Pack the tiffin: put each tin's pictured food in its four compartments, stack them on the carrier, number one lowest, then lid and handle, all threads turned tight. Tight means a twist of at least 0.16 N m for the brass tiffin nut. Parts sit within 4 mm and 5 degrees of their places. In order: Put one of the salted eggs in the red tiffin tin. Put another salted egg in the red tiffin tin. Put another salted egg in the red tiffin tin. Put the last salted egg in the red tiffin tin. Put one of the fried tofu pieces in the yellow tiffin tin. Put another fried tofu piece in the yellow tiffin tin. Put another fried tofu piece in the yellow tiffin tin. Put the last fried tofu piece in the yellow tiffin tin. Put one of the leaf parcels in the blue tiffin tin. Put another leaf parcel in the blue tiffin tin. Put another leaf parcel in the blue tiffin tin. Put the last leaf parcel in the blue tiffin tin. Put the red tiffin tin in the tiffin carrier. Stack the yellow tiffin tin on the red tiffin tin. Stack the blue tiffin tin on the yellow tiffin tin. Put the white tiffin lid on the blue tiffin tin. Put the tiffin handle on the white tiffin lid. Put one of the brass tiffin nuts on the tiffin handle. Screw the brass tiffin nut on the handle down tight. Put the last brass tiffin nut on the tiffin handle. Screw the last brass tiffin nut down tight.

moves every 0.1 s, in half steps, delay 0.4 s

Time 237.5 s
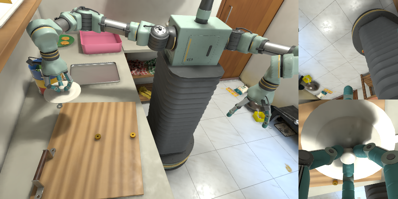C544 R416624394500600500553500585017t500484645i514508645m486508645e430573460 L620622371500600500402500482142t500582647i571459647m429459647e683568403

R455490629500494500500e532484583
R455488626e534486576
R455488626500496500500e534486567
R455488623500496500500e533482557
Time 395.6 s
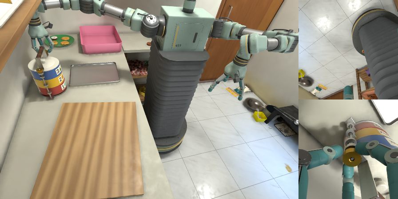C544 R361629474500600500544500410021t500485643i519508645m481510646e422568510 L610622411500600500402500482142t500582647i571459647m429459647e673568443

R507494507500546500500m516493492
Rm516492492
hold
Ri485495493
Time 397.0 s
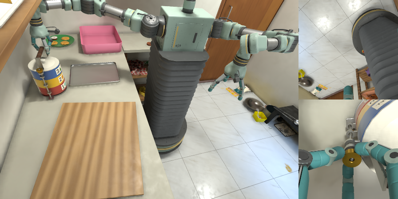C544 R362629474500600500468500405023t500486643i519509646m480511646e422570513 L610622411500600500402500482142t500582647i571459647m429459647e673568443

R493498496501372501500t500498501e495502480
R496496498501400501500t500495502i501502501
R499496501500442500500t500494503i501503501
R501496501t500494502
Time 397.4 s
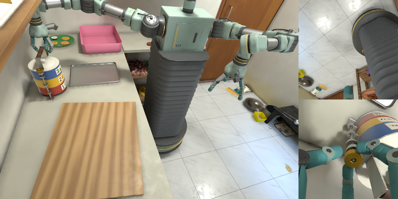C544 R361629475500600500540500409030t500481643i522510645m477513646e422568510 L610622411500600500402500482142t500582647i571459647m429459647e672568443

hold
Rt500498501
hold
Rt500504500i496498500m503498500
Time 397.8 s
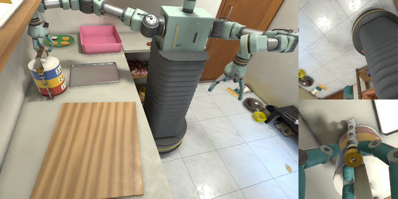C544 R360629474500600500582500443035t500476645i523512646m477513646e422568508 L610622411500600500402500482142t500582647i571459647m429459647e673568443

R503496503499502501500t500505500
R503496503499506501500i496498500m503498500
R501496504500510500500t500504500i500501500m504498500
R503498506500540500500t500499500i499500500m500501500
R506498506500582500500t500503499i494497498m505498498
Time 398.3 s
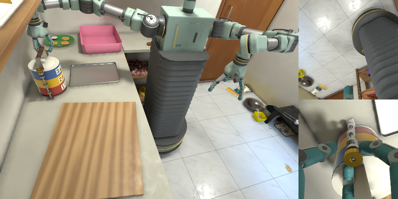C544 R360629474500600500583500444036t500474646i523513646m477513646e422568508 L610622411500600500402500482142t500582647i571459647m429459647e673568443

R510498507500618500500t500507497i488493495m510494495
R513496507500634500500t500512494i483491491m515491492e502508514
R513496507500638500500t500509496e501516516
R511494506500638500500
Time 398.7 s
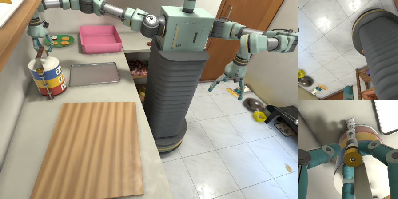C544 R360629474500600500577500437029t500479646i521512647m480512647e422568509 L610622411500600500402500482142t500582647i571459647m429459647e673568443

R511494506500608500500i485495493m516492492
R508494506500562500500
hold
Rm516491492
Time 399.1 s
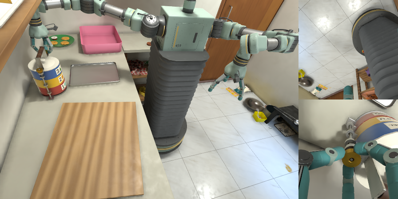C544 R362629474500600500511500401021t500486643i518507645m481511646e422569512 L610622411500600500402500482142t500582647i571459647m429459647e673568443

Ri485496493
Rt500503499m515492493
R503494506500490500500t500501499i493498497m507496497
R503494506500476500500t500499500i500499500m500501500
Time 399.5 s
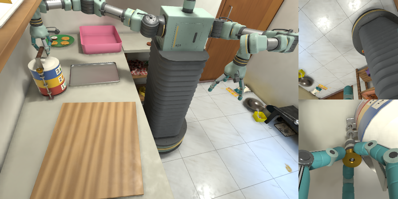C544 R362629474499600500463500407021t500487643i518507645m481511646e422570513 L610622411500600500402500482142t500582647i571459647m429459647e673568443

R500494506500444500500t500498500i501500500m499501500
R497496506500410500500t500497500i502501500m498501500
R493496504500384500500t500496500i503502499m498502499
R492498500500374500500e496496479
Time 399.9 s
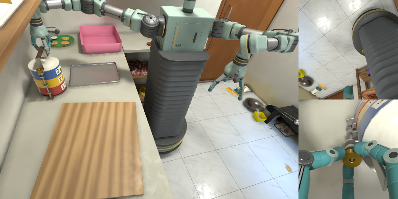C544 R362629474499600500464500407021t500487643i518507645m481511646e422570513 L610622411500600500402500482142t500582647i571459647m429459647e673568443

R492498497500372500500i502501500m498501500
R494498494500372500500t500496501i501501501m499500501
R496496498500398500500t500494502i501502501m500500501
R499496501500442500500t500493503i500503501
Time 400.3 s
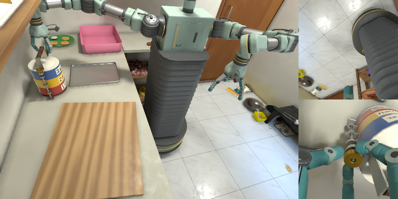C544 R362628475499600500511500401027t500484643i521508645m478512646e422568512 L610622411500600500402500482142t500582647i571459647m429459647e673568443

Rt500495502i500503501
Rt500497501
hold
hold
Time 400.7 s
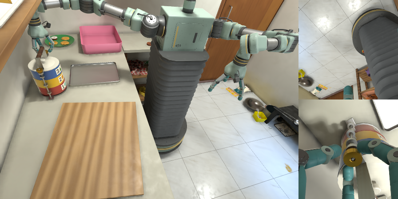C544 R360629474500600500577500436033t500479644i523510646m476514646e422567509 L610622411500600500402500482142t500582647i571459647m429459647e672568443

Rt500504500i496498500m504498500
hold
R503496503500504500500t500504501i496498500m504498500
R503496503500510500500t500504501i499500500m504497500
R504496504500540500500t500501499i496498498m503498498e500508503
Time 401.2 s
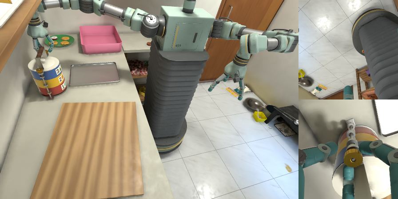C544 R360629474500600500582500443035t500475646i522513647m477513646e422567508 L610622411500600500402500482142t500582647i571459647m429459647e673568443

R507498507500582500500t500504497i491495496m508495496
R510498507499618501500t500508496i485492493m514492493
R511496509500634500500t500509496i484492492m515491492
R511496509500638500500e501510513
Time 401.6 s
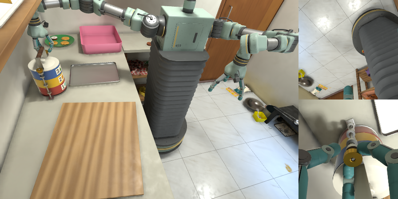C544 R360629474500600500580500440029t500479647i521512647m480512647e422567508 L610622411500600500402500482142t500582647i571459647m429459647e673568443

R513496507500638500500e500512511
R511496506500608500500m516491492e501512510
R508494506500562500500e500506503
Rm516492492
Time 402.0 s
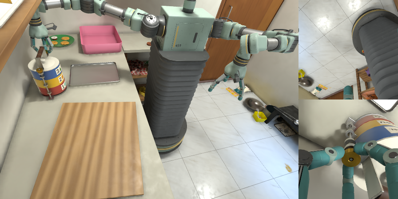C544 R362629474500600500511500401021t500486643i518507645m481511646e422568511 L610622411500600500402500482142t500582647i571459647m429459647e673568443

Rt500502499
hold
Ri485496493m516491492
hold
